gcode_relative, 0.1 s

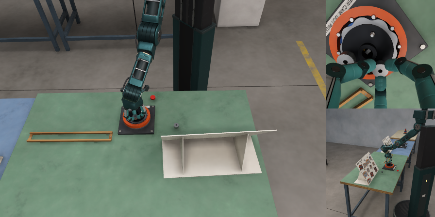R 456 195 878, 0 0 -100, 41 91 0, 17, tips 0 -17 151, 14 8 152, -15 9 152. Base. Camera 833 886 1859, -40 -50 -77, -75 66 -4

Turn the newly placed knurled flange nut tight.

G91 G1 X0.0 Y0.0 Z0.0 A0.0 B0.0 C0.0 S21.8
M100 (thumb) 0.0 -2.0 -0.1
M100 (index) 1.4 1.8 0.0
M100 (middle) -1.2 1.4 0.1
